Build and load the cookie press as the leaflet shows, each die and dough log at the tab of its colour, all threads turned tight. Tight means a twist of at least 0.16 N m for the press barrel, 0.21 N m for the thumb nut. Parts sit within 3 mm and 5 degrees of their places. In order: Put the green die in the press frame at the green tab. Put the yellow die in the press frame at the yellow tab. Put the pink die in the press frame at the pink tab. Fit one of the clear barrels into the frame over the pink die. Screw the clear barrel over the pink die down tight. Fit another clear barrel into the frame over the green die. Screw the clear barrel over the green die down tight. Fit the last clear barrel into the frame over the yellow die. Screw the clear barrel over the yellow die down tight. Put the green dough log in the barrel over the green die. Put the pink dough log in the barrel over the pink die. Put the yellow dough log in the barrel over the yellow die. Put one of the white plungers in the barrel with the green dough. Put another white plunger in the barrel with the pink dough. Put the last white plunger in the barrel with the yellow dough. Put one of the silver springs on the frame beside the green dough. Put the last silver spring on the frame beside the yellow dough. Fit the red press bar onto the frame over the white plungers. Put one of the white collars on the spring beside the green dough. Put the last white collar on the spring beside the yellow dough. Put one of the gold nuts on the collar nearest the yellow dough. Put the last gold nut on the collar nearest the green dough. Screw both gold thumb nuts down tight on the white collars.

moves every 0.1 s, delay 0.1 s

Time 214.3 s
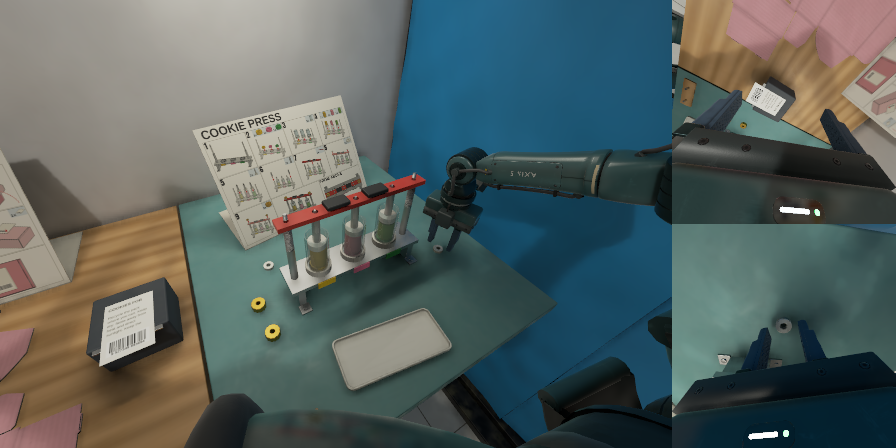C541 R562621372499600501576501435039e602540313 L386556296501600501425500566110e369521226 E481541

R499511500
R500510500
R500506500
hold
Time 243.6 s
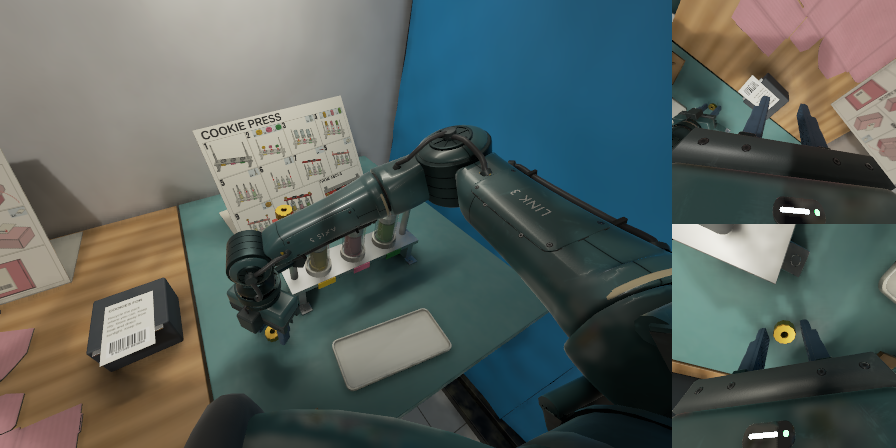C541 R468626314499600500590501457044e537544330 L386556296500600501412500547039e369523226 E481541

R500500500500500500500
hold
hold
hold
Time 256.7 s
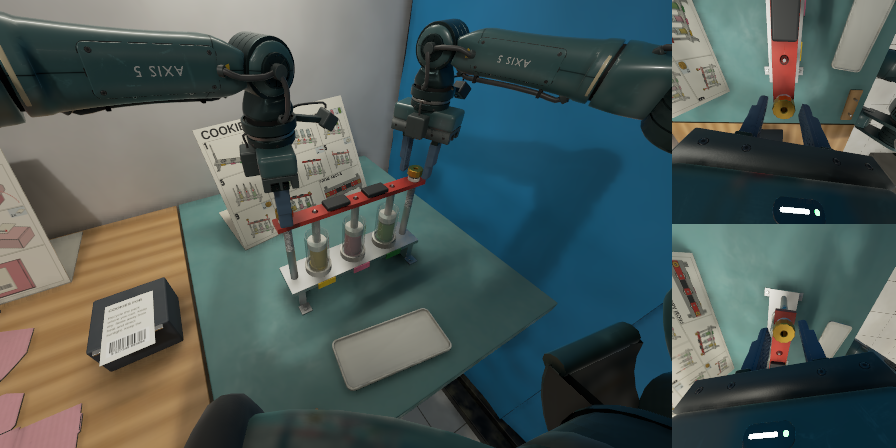C541 R537571373499600501584501445039e590521319 L478571339501600500529500404044e426509285 E481541

R500501499500455500500
R500500500500478500500
hold
hold
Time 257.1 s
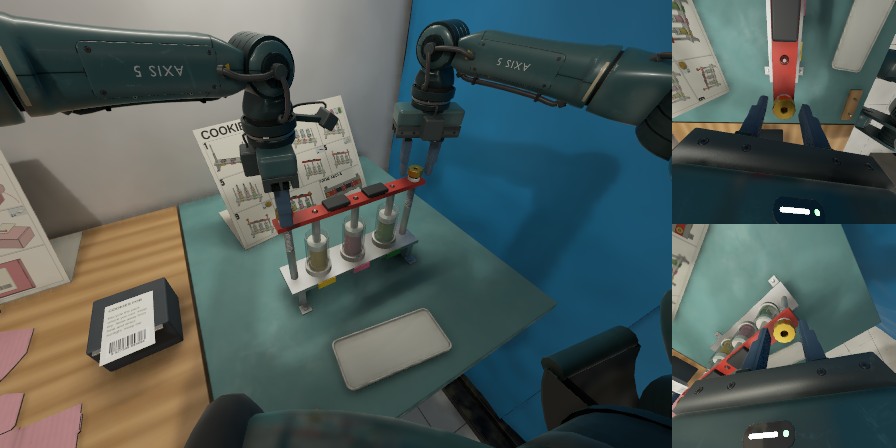C541 R537571373499600501600501506039e591523319 L478571339501600500529500404044e426509285 E481541

hold
R500500500500500500483 L500500500500500500478
hold
hold
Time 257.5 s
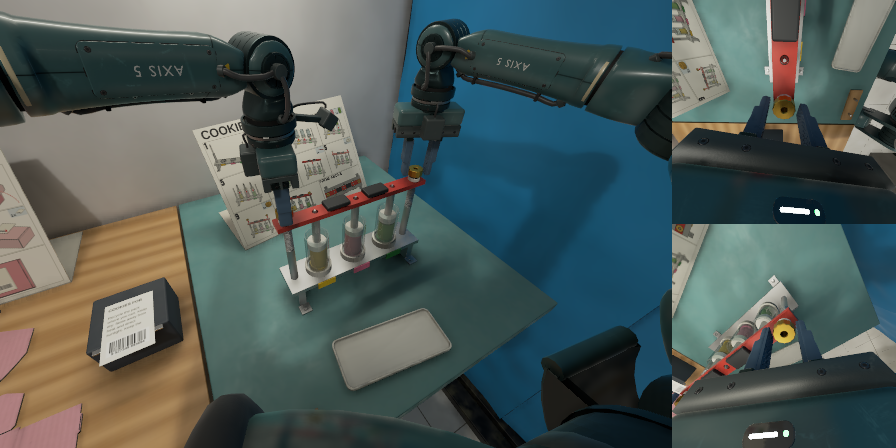C541 R537571373500600501600500506030e591523319 L477571339501600500529500404034e426509285 E481541

hold
hold
hold
R499500500500514500490e500497499 L500500500500513501490
R499500500500537500500 L500500500500536501500
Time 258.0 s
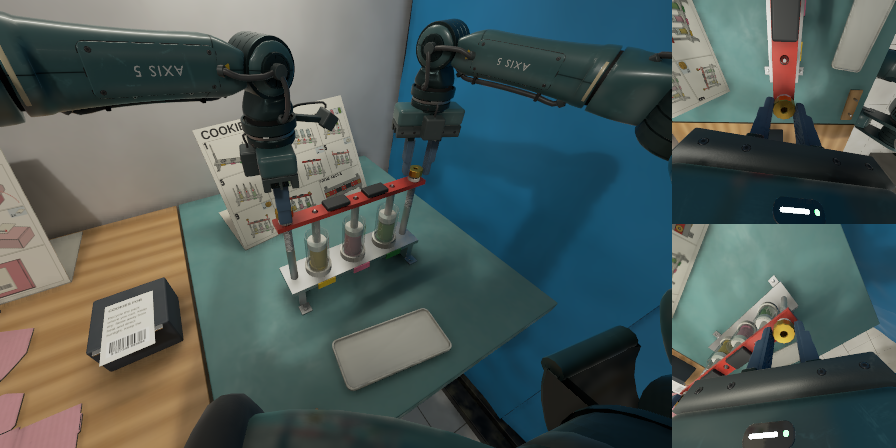C541 R537571373500600501600500503030e591523319 L477571339501600500527500404028e426509285 E481541

R499500500500553500500 L500500500500553500500
R499500500500557500500e499495499 L500500500500558499500
R500500500500558500500 L500500499500558500500
R500500500500559500500 L500500499500558500500
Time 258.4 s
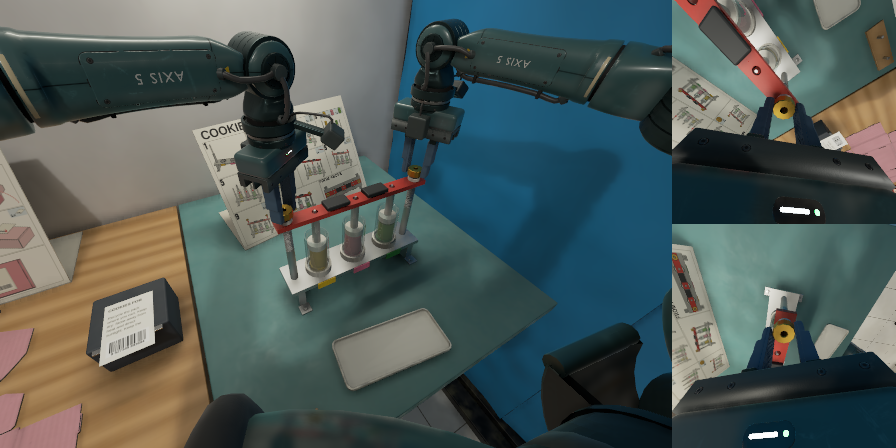C541 R537571373500600501574501432029e590521319 L477571339501600501452501412028e424513286 E481541

R500500500500558500500 L500500499499558500500
R500500500500558500500e499494499 L500500499499559500500
R500500500500559500500 L500500499500559500500
R500500500500559500500 L500500499500559500500
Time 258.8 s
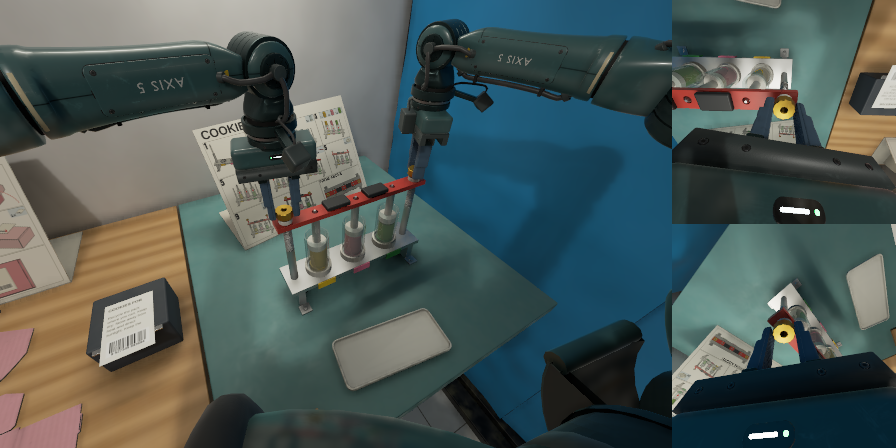C541 R537571373499600501495501400029e590520318 L477571339501600501402501482028e423517287 E481541

R500500499500558500500 L499500499499558501500
R500500499500558500500e498495500 L499500499500558501500
R500500499499559500500 L499500499500559501500
R500500499500559500500 L499500499500558501500
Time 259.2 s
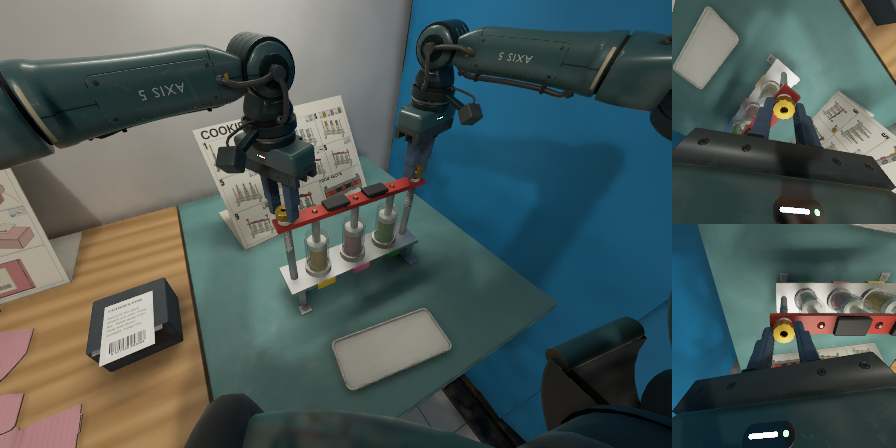C541 R537571373499600501419500441029e590518318 L477571339501600501424500565028e422520287 E481541

R500500499500558500500 L499500499500558501500
R499500499499558500500e498494499 L499500499500559501500
R499500499499559500500 L499500499500559500500
R499500499500558500500 L499500499500558500500
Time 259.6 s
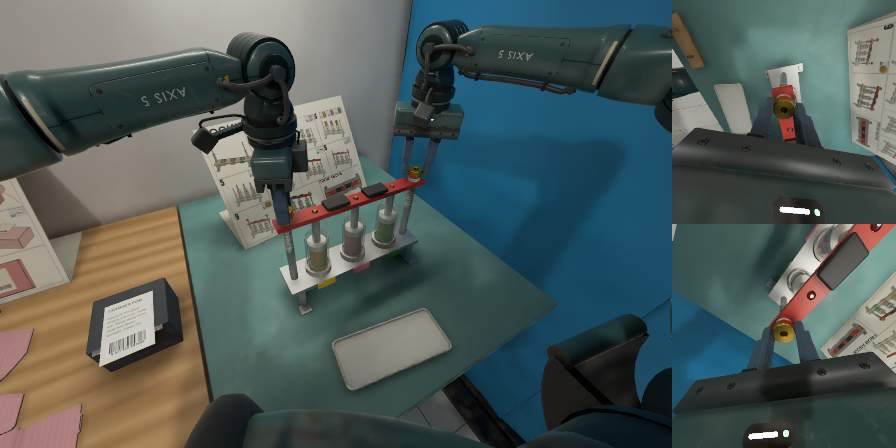C541 R537571373499600501403499524029e589516318 L477572339501600501501499600028e422522288 E481541

R499500499500559500500 L499501499500559501500
R499500499500558500500e497493499 L499501499500558501500
R499500499500558500500 L500501500500558501500
R499500500500558500500 L500501500499558501500
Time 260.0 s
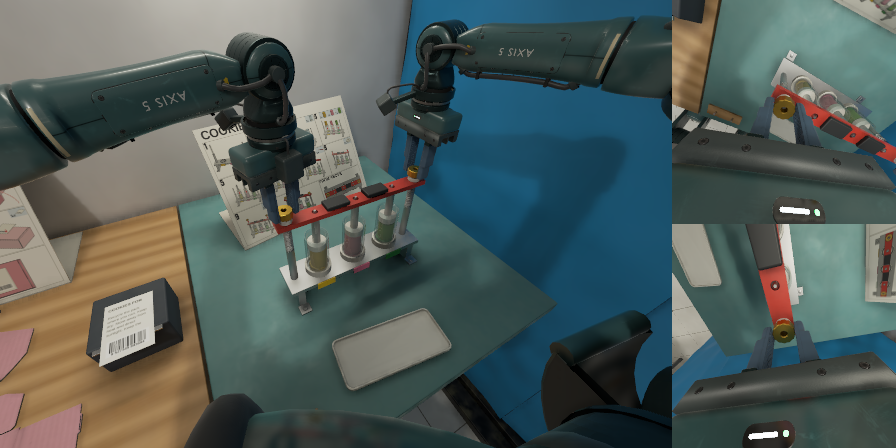C541 R537571373500600501458499591029e589514317 L477571339501600501578499563028e422525288 E481541

R499500500500559500500 L500501500499559501500
R499500500500559500500e496492499 L500500500500559500500
R499500500500545501500 L500500500500545500500
R499500500500522501500 L500500500500522500500
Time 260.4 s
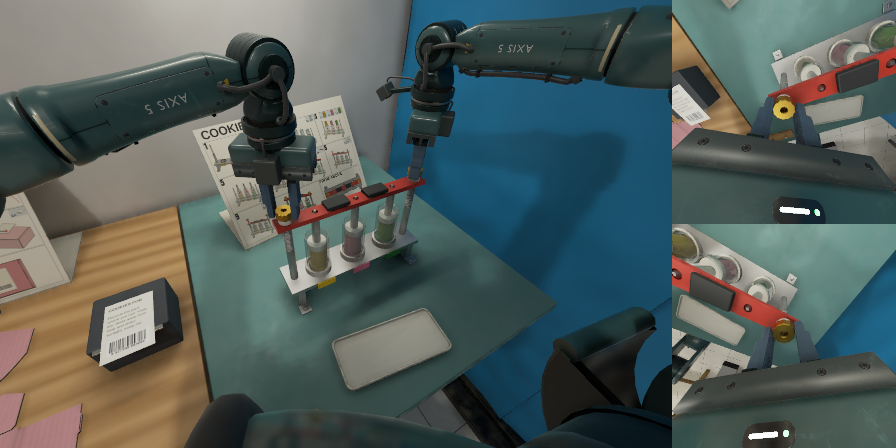C541 R537571373500600501541499591029e588511317 L477572339501600501598499482028e422526289 E481541

hold
hold
R499500500500499500510 L500500500500500500511
hold
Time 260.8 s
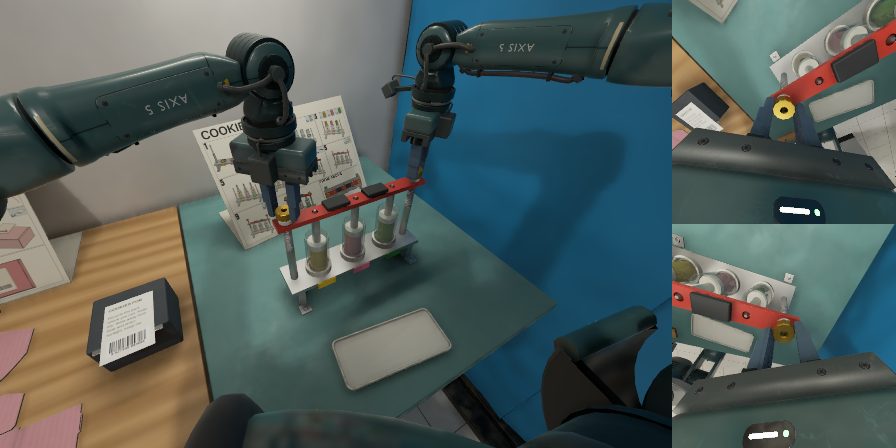C541 R537571373500600501551499586030e588510316 L477572339501600501596499471028e422527289 E481541

hold
hold
R500500500500496500500 L500500500500496500500
R500500500500476500500 L500500500500477500500
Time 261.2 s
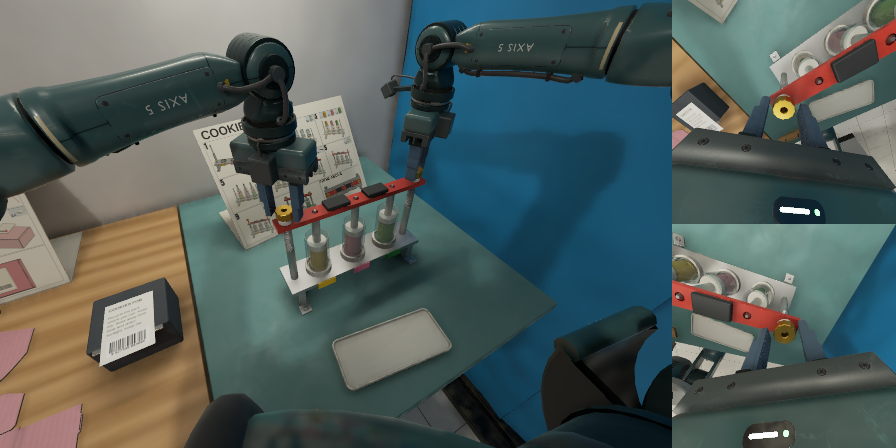C541 R537571373500600501550499587039e588510316 L477572339501600501596499472039e422527289 E481541

R500500500500454500500 L500500500500457500500
R501500500500444500500 L500500500500448500500
R501500500500442500500 L500500500500445500500e501492499
R500500500500441500500 L500500500500445500500
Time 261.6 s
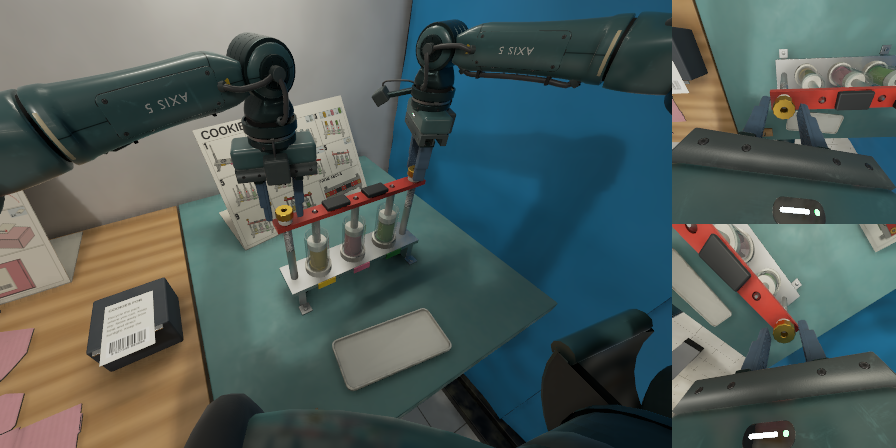C541 R537571373500600501484499599039e589513317 L477572339501600501594499534039e422526289 E481541

R500500500500442500500e500503501 L500500500500446500500
R500500500500442500500 L500501500500446500500
R499499500500441500500 L500500500500446500500
R500500500500441500500 L500499500501445500500
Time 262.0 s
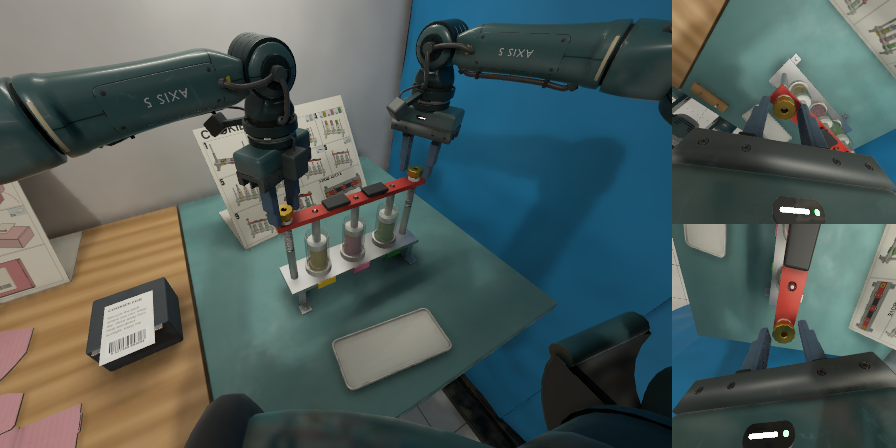C541 R537571373500600501414499551039e589515317 L477572339500600500539500592039e422523288 E481541

R500500500500442500500e501503501 L500500500501445500500
R500500500500441500500 L499500500500446499500
R499500500500441500500 L499500500500446499500
R500501500500442500500 L500500500500446500500
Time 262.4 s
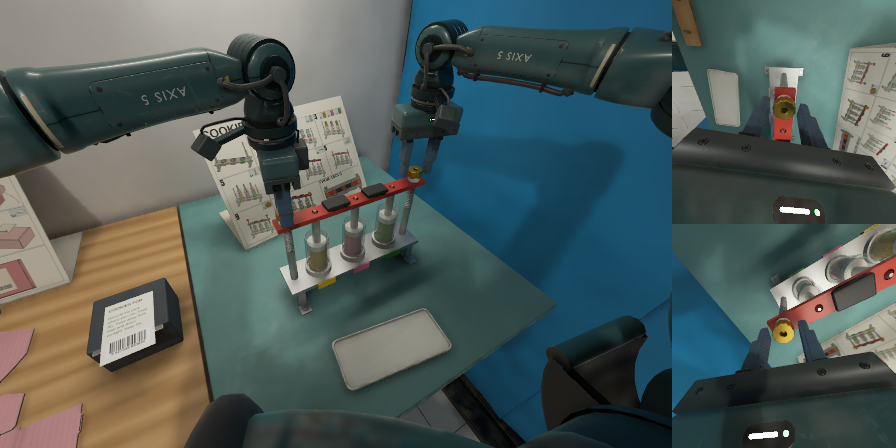C541 R537571373500600501406500465039e589517318 L477572339501600500459500591039e422522288 E481541

R501500500500442501500e501502500 L500500500500445500500
R501500500500441501500 L500500500500445500500
R500500500500441500500 L500500500500445500500
R500500500500442500500 L500500500500446500500
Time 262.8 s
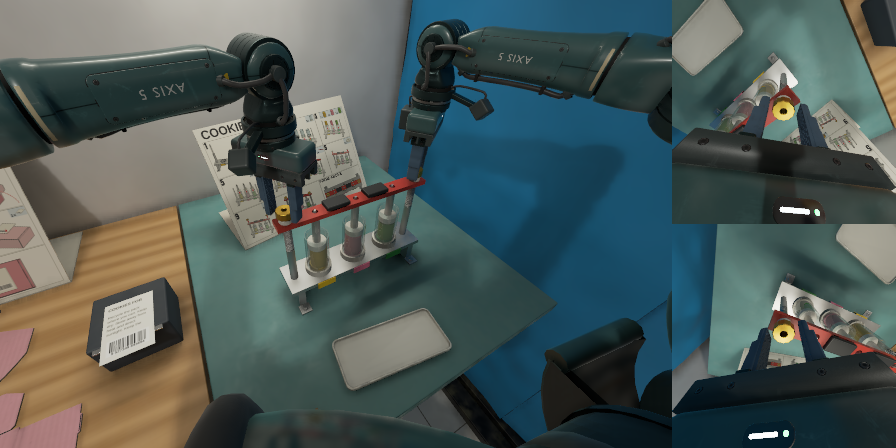C541 R537571373499600501468501405039e590518318 L477572339501600500405501531039e423519288 E481541

R500500500500442500500 L500500500500446500500
R500500500500442500500e500501500 L500500500501446500500
R500500500500442500500 L500500500501446500500e501490497
R500500500500441500500 L500500500500446500500
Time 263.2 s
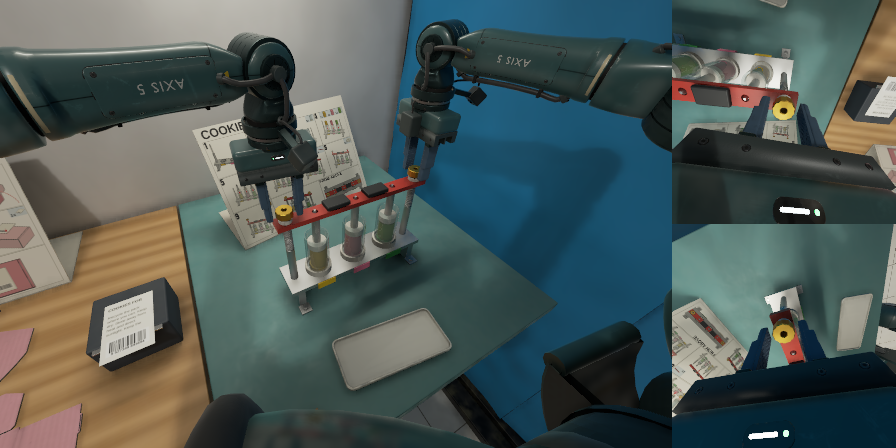C541 R537571373500600501552501415039e590520319 L477572339501600501412501452039e423517287 E481541

R500500499500441500500 L500500500500446500500
R500500500500442500500 L500500500500445500500
R500500500500446500500 L500499500500449499500
R500500500500467500500 L500500500500469499500
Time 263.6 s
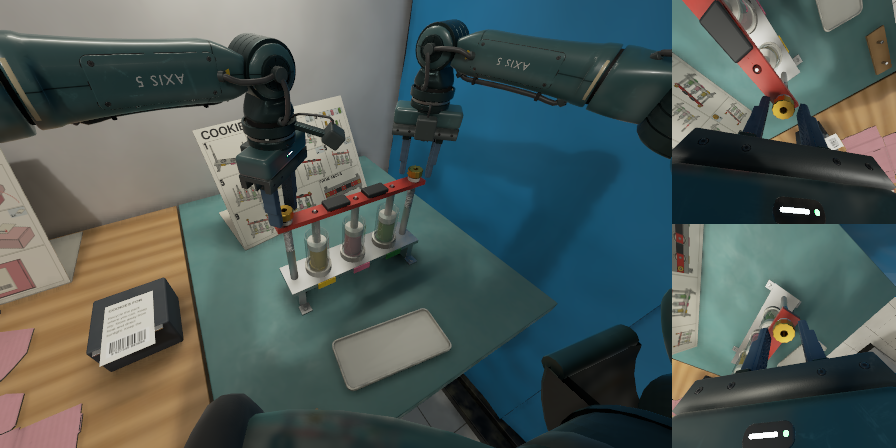C541 R537571373500600501599501486039e591522319 L477572339500600501475501403039e424513286 E481541

R500500500500488500500 L500500500500489500500
hold
hold
R500500500500500500483 L500500500500501500483
hold
